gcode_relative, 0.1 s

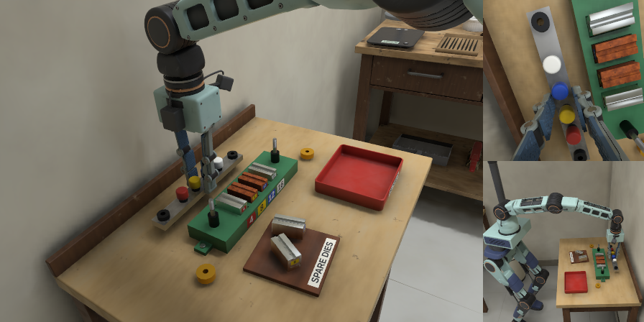R 714 80 47, 0 0 -100, -95 -32 1, 30. Base. Camera 200 350 465, 67 -48 -56, -62 -78 -7

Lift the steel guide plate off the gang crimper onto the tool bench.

G91 G1 X-0.3 Y0.9 Z-5.4 A0.0 B0.0 C0.0 S0.0
